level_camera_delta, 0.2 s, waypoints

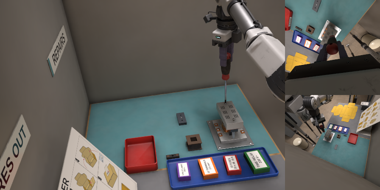R 226 505 968, -1 100 0, 66 0 75, 31. Base. Camera 785, -7 53 84, 99 13 0

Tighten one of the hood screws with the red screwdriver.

R500497500500463499491 B500500500
